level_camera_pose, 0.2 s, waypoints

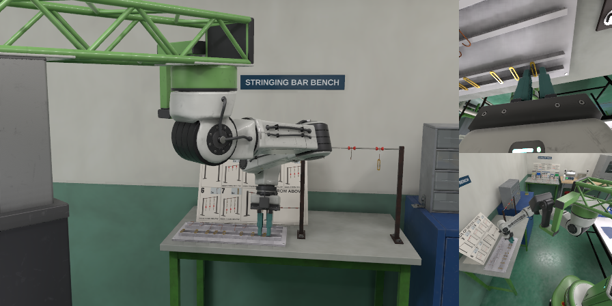R 117 484 1491, -5 97 -25, 98 0 -21, 18. Base. Camera 1337, 0 14 99, 100 0 0
R529621623495597475598500479018 B500500500

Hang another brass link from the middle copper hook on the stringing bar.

R529621623495597475598500479000
